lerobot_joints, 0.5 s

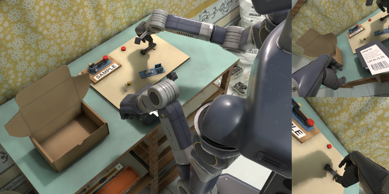R joints 38 48 -60 70 10 -72 30, 623 -318 65, -6 -25 -97, 97 -23 0, 13, tips 15 27 124, 15 66 126, 6 44 74, -10 40 66, -21 39 59. L joints -14 10 -12 125 -14 -101 20, 401 95 145, 0 0 -100, -100 0 0, 10, tips 15 -29 124, 16 -65 126, 6 -43 74, -10 -40 66, -21 -39 60. Torso joints 585. Base. Camera -3 617 1056, 36 -52 -77, -84 -54 -3
{"right_j1.pos": 37.5, "right_j2.pos": 48.2, "right_j3.pos": -60.4, "right_j4.pos": 70.1, "right_j5.pos": 9.5, "right_j6.pos": -71.9, "right_j7.pos": 29.6, "right_grip.pos": 14, "right_thumb_x.pos": 15.1, "right_thumb_y.pos": 26.8, "right_thumb_z.pos": 123.9, "right_index_x.pos": 14.9, "right_index_y.pos": 66.2, "right_index_z.pos": 125.6, "right_middle_x.pos": 6.2, "right_middle_y.pos": 43.8, "right_middle_z.pos": 74.1, "right_ring_x.pos": -9.9, "right_ring_y.pos": 40.0, "right_ring_z.pos": 65.6, "right_little_x.pos": -21.2, "right_little_y.pos": 38.9, "right_little_z.pos": 59.4, "left_j1.pos": -14.4, "left_j2.pos": 9.9, "left_j3.pos": -12.5, "left_j4.pos": 125.3, "left_j5.pos": -14.2, "left_j6.pos": -101.0, "left_j7.pos": 20.3, "left_grip.pos": 11, "left_thumb_x.pos": 15.2, "left_thumb_y.pos": -28.8, "left_thumb_z.pos": 124.0, "left_index_x.pos": 15.6, "left_index_y.pos": -64.8, "left_index_z.pos": 125.8, "left_middle_x.pos": 6.2, "left_middle_y.pos": -43.5, "left_middle_z.pos": 74.4, "left_ring_x.pos": -9.8, "left_ring_y.pos": -40.3, "left_ring_z.pos": 66.4, "left_little_x.pos": -21.4, "left_little_y.pos": -39.0, "left_little_z.pos": 59.9, "t1.pos": 585.5, "forward.pos": 0.0, "left.pos": 0.0, "turn_left.pos": 0.0}

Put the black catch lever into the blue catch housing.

{"right_j1.pos": 37.4, "right_j2.pos": 46.4, "right_j3.pos": -62.6, "right_j4.pos": 66.3, "right_j5.pos": 8.1, "right_j6.pos": -67.0, "right_j7.pos": 31.7, "right_grip.pos": 14, "right_thumb_x.pos": 15.0, "right_thumb_y.pos": 26.8, "right_thumb_z.pos": 123.9, "right_index_x.pos": 15.5, "right_index_y.pos": 65.6, "right_index_z.pos": 125.7, "right_middle_x.pos": 6.1, "right_middle_y.pos": 43.7, "right_middle_z.pos": 73.4, "right_ring_x.pos": -9.9, "right_ring_y.pos": 40.1, "right_ring_z.pos": 65.0, "right_little_x.pos": -21.0, "right_little_y.pos": 38.9, "right_little_z.pos": 59.6, "left_j1.pos": -14.3, "left_j2.pos": 9.9, "left_j3.pos": -12.5, "left_j4.pos": 125.4, "left_j5.pos": -14.2, "left_j6.pos": -101.0, "left_j7.pos": 20.2, "left_grip.pos": 11, "left_thumb_x.pos": 15.4, "left_thumb_y.pos": -28.6, "left_thumb_z.pos": 124.0, "left_index_x.pos": 15.5, "left_index_y.pos": -65.2, "left_index_z.pos": 125.8, "left_middle_x.pos": 6.1, "left_middle_y.pos": -43.5, "left_middle_z.pos": 74.5, "left_ring_x.pos": -9.8, "left_ring_y.pos": -40.3, "left_ring_z.pos": 66.4, "left_little_x.pos": -21.1, "left_little_y.pos": -39.0, "left_little_z.pos": 60.0, "t1.pos": 585.5, "forward.pos": 0.0, "left.pos": 0.0, "turn_left.pos": 0.0}
